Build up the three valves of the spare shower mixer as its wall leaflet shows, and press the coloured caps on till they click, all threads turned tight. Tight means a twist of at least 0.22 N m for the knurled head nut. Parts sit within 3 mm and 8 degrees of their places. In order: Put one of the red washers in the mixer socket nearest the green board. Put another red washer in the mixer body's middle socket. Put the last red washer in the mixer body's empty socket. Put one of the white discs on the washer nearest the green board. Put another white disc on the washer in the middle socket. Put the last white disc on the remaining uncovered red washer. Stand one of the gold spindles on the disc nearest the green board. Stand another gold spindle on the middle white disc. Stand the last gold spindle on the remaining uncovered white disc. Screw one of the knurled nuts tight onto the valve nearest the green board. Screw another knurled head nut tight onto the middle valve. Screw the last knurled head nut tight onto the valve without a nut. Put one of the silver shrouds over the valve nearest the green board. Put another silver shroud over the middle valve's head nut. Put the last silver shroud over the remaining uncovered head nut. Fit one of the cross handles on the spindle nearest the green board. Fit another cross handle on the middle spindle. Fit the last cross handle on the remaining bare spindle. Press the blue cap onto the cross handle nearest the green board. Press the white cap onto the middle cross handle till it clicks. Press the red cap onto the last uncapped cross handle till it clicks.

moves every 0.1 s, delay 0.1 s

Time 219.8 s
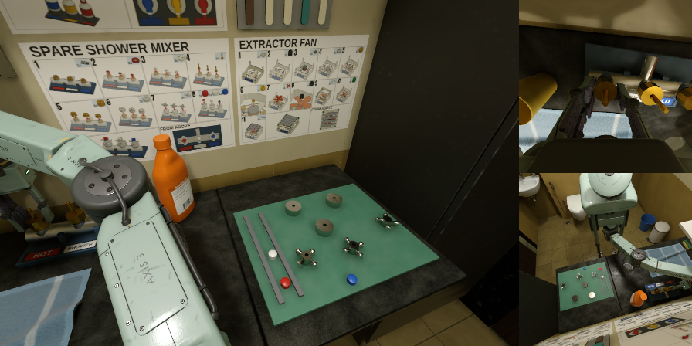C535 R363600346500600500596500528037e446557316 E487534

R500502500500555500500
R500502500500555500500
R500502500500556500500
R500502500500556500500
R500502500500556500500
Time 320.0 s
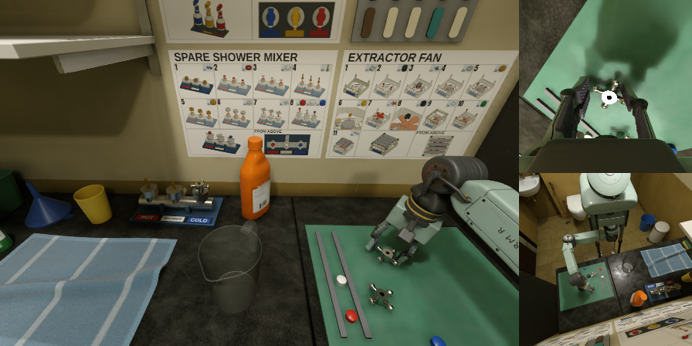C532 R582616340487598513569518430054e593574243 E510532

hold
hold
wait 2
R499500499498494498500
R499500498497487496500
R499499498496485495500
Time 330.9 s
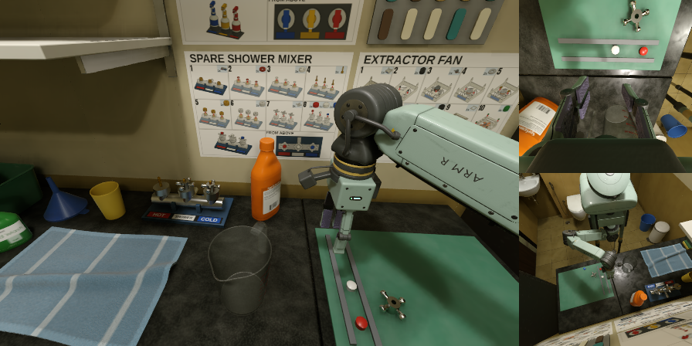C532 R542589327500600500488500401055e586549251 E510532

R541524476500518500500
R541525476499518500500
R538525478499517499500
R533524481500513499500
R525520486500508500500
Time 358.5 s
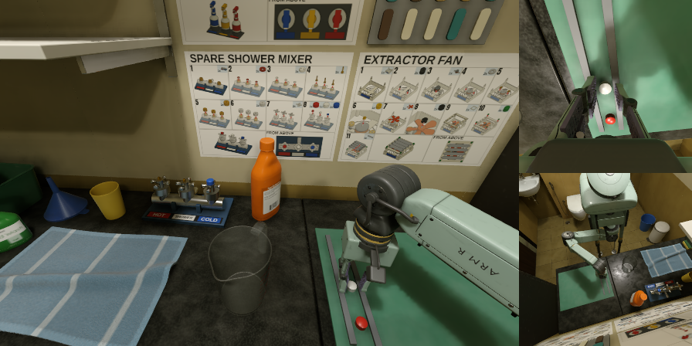C532 R550616323500600500597500477028e591565243 E510532

hold
hold
hold
R500500500500500500493
R500500500500500500504
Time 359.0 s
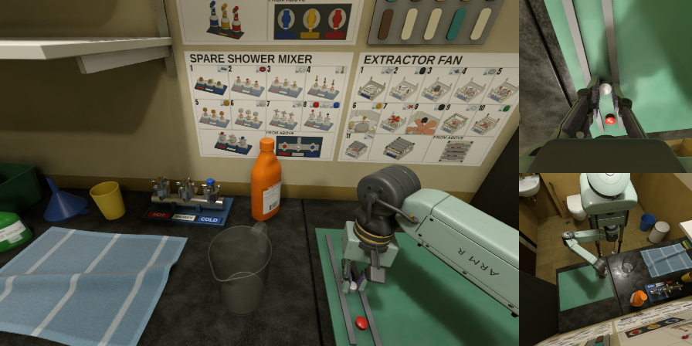C532 R550616323500600500597500477019e591565243 E510532

hold
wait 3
R500494501
R499486502
R494475507
R489467514
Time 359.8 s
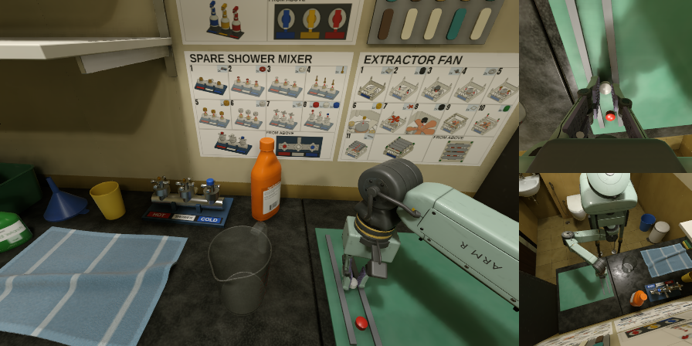C532 R550612323500600500597500477019e591564243 E510532

R482466525
R475470533e489475541
R470476538500499500500e485477547
R467481539e483481548
R464484538
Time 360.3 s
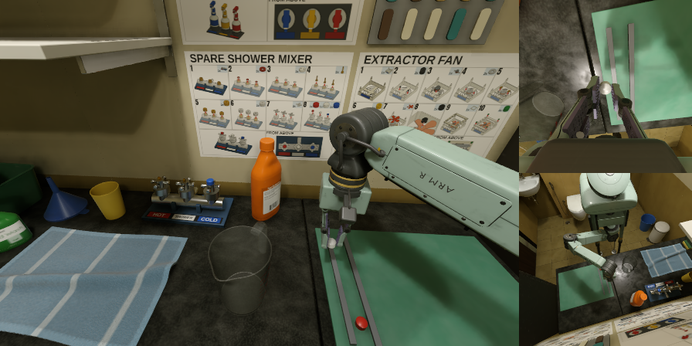C532 R536595341500600499598500478019e584551267 E510532

R460485535
R457485531
R455485526
R452485521e475499541
R450485518e473501540
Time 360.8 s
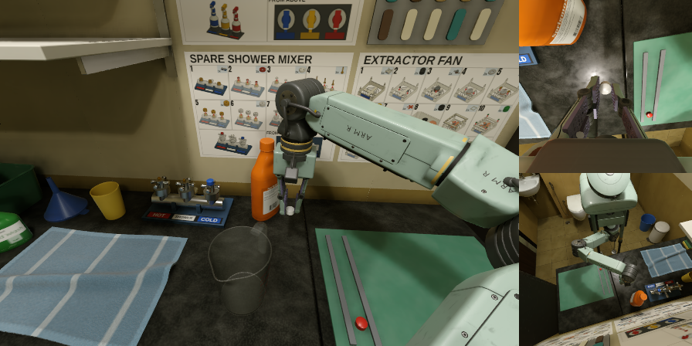C532 R512587356500600499598500478019e571545290 E510532

R450487517
R450489516
R450493517
R450497519
R450503521
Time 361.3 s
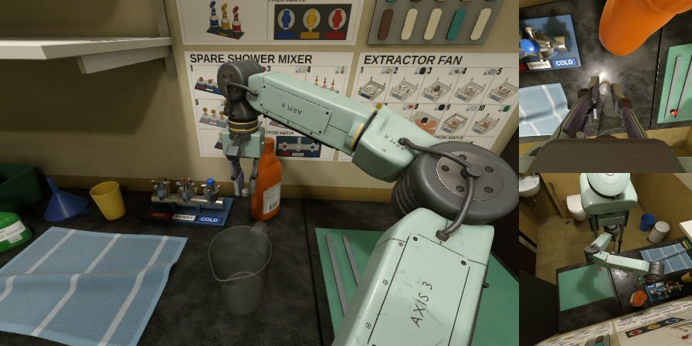C532 R488582365500600499598499478019e556542305 E510532

R450507523501499500500
R452508525
R452508527
R454508528
R455507528
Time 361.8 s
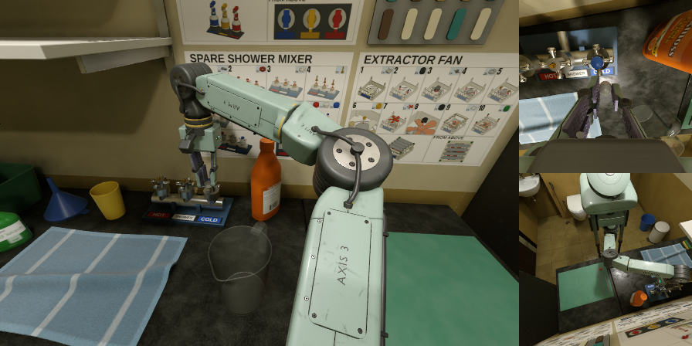C532 R462585377501600499598499479019e532544320 E510532

R460505526
R468503521
R478502515
R487502509
R494501505
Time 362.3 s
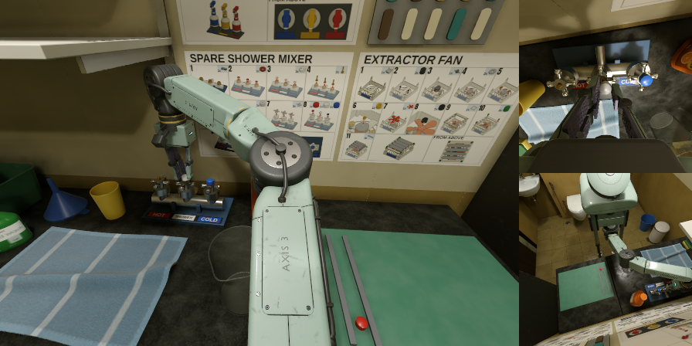C532 R444587388501600500598499479019e508548327 E510532

hold
hold
hold
hold
R500502500
R500504501
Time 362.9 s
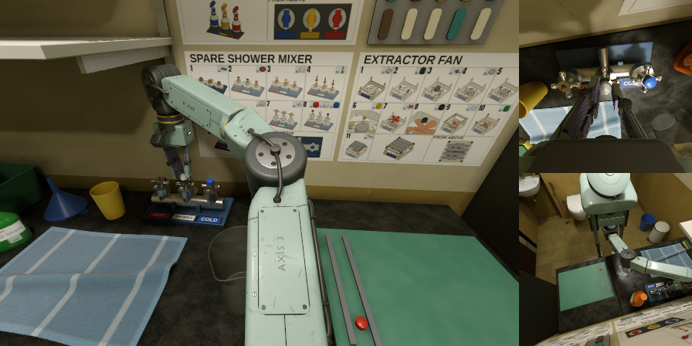C532 R443587389500600500598500479019e506549328 E510532

R500504501
R500503500
hold
hold
hold
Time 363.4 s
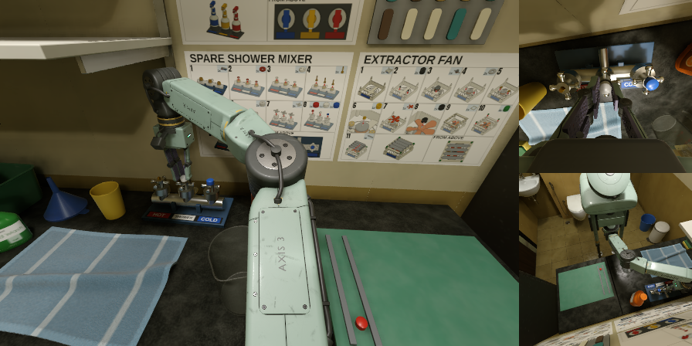C532 R443588389500600500598500479019e506549328 E510532

R500503500
R500506500
R500507501
R500509501
hold
hold
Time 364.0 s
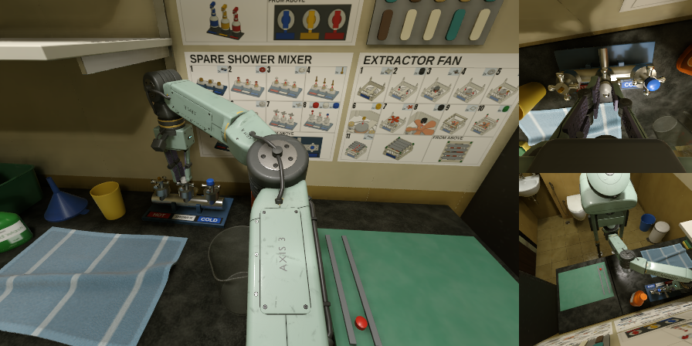C532 R443590389500600501598500479019e507550329 E510532

R500506501
R500503501
R500501501
R500499501
R500498501
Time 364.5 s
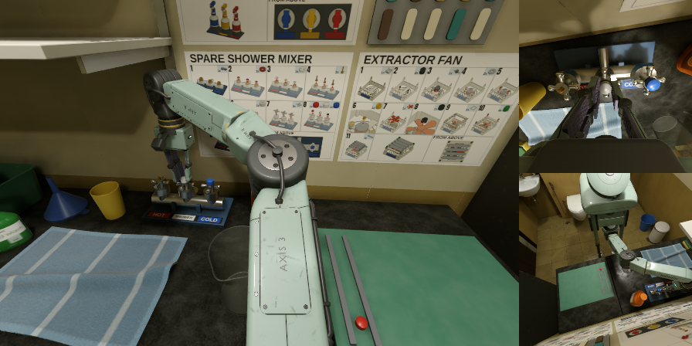C532 R443589389500600500598500479019e507550328 E510532

hold
hold
R500498501500500500512
hold
hold
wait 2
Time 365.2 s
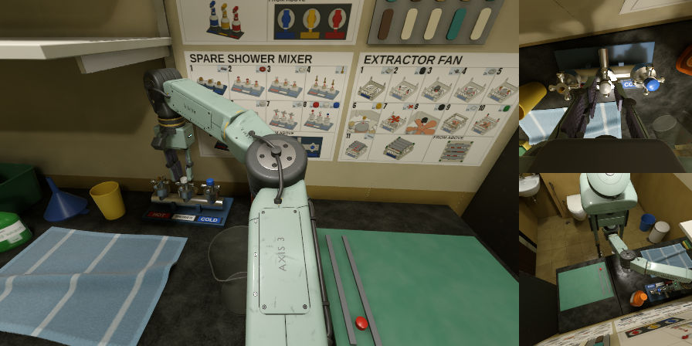C532 R443589389500600500598500479032e506550328 E510532

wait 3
R503496499
R508492496
R520493490e524490494
R531497484
R540497480
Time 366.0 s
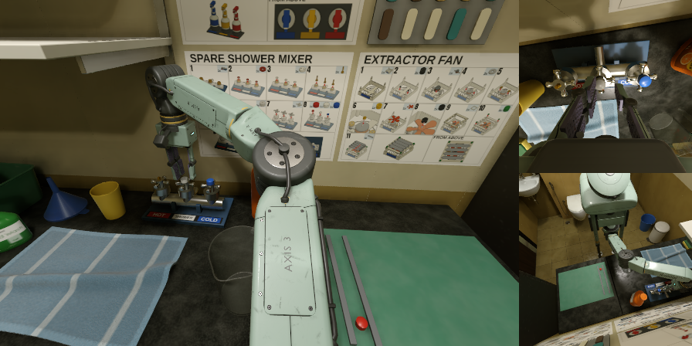C532 R449587386500600500598500479031e516546326 E510532

R542495478
R543494477
R544493475499501500500
R542493474
R542493472e542501477
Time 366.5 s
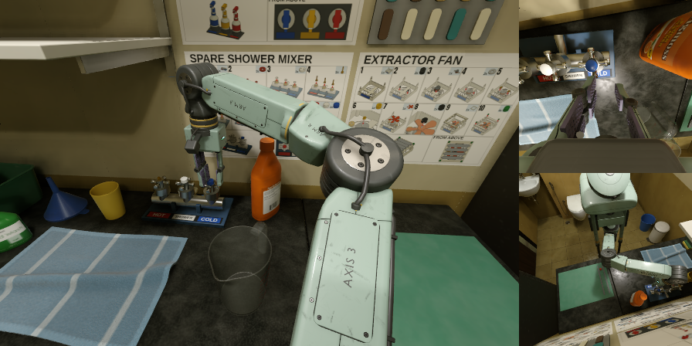C532 R471584374500600501598500478031e541543315 E510532

R542491471499501500500e541508478
R542489471
R541486470499501500500
R540483470
R540485469499501499500
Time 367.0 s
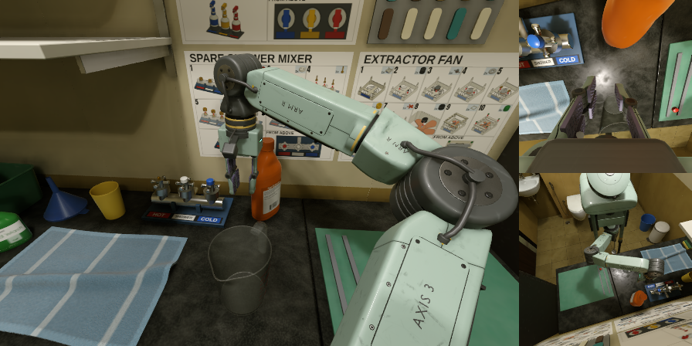C532 R493578358499600501597501477031e561544300 E510532

R540489468
R539497467499501500500e528500461
R539504466499501500500e528502457
R536510467499501500500e526509460
R536514467499501500500
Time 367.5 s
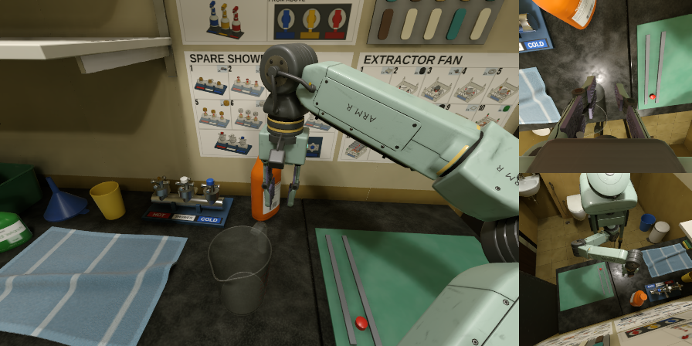C532 R514576341500600501597500475031e577546279 E510532

R534517468499502500500
R534521466e520515455
R532523467e517513451
R530524468499501500500e511505446
R529526468499502500500e507506446
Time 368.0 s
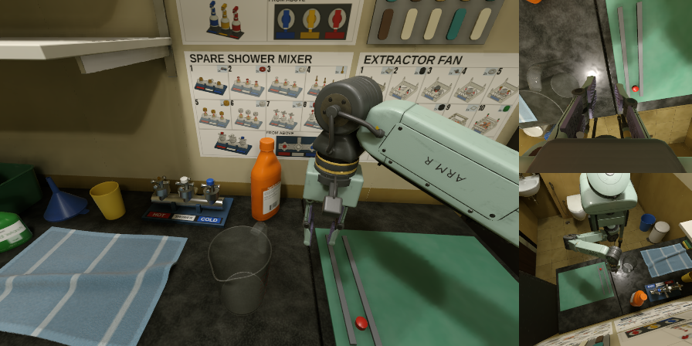C532 R532586324499600501596501473031e588554254 E510532

R528528468e502504444
R527529469500501500500e501511448
R525530470e501519454
R519530476500501500500e499518464
R514529484e494504472
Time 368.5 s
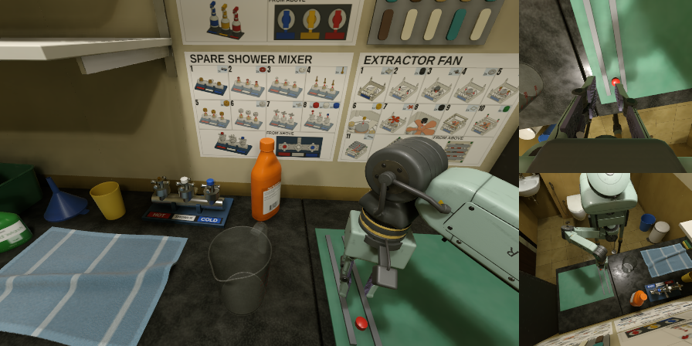C532 R546602307499600501596501471031e589561228 E510532

R507522492e495498483
R503515497
R501508499
hold
hold
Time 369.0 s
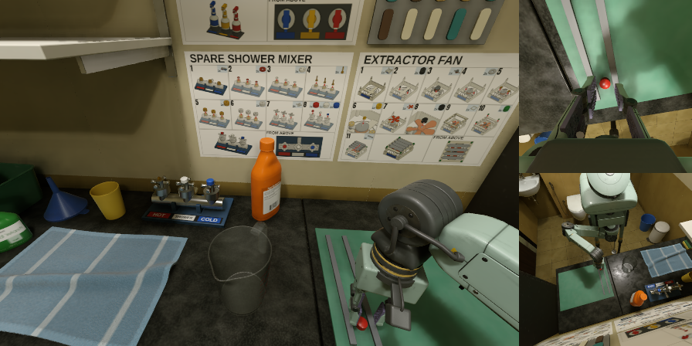C532 R549611304499600500596501470031e588562222 E510532

hold
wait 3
R500502500
R499505500
R499509500
R500511500
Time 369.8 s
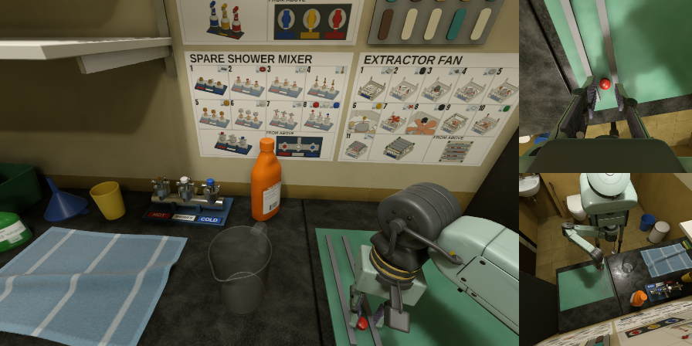C532 R549613304500600500596500470031e588562223 E510532

R500510500
R500507500
R500504500500501499500
R500502500
hold
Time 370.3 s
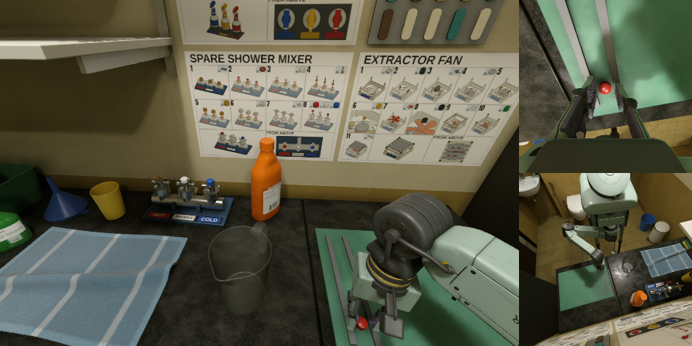C532 R549616304500600500595500470031e588564223 E510532

hold
R500501500500500500483
hold
hold
hold
hold
